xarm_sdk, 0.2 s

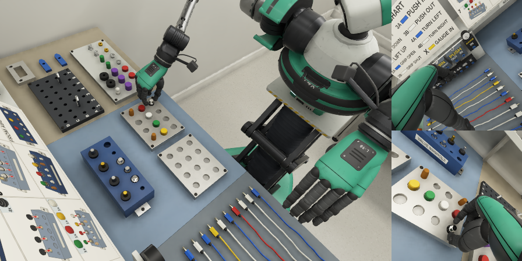R 448 -342 38, 0 0 -100, 100 1 0, 10, tips 15 29 125, 15 65 126, 7 44 74, -10 40 66, -22 39 59. L 475 181 296, 0 0 -100, -100 0 0, 96, tips 15 12 123, 21 -106 124, 4 -106 125, -13 -107 122, -28 -104 102. Base. Camera 814 157 727, -47 -37 -80, -74 66 13
right.set_servo_cartesian([447.7, -341.7, 38.4, -179.7, 0.1, 90.3])
right.set_gripper_position(90)
right.move_thumb(15.1, 29.0, 124.6)
right.move_index(15.1, 64.8, 125.6)
right.move_middle(6.7, 43.5, 73.9)
right.move_ring(-9.6, 39.9, 66.1)
right.move_little(-21.7, 38.8, 59.2)
left.set_servo_cartesian([475.2, 181.4, 296.2, 179.9, 0.1, -89.9])
left.set_gripper_position(850)
left.move_thumb(15.1, 12.0, 123.1)
left.move_index(21.1, -105.7, 124.2)
left.move_middle(4.0, -106.2, 125.3)
left.move_ring(-12.5, -106.9, 121.5)
left.move_little(-28.1, -104.4, 102.2)
base.move(0.0, 0.0, 0.0)

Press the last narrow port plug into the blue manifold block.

right.set_servo_cartesian([447.5, -342.3, 38.6, -179.8, 0.2, 90.2])
right.move_thumb(15.1, 29.1, 124.6)
right.move_index(15.0, 64.6, 125.6)
right.move_middle(6.6, 43.5, 74.0)
right.move_ring(-9.7, 39.8, 66.1)
right.move_little(-21.5, 38.8, 59.2)
left.set_servo_cartesian([475.0, 181.4, 296.3, 180.0, 0.1, -89.9])
base.move(-0.1, 0.0, 0.0)
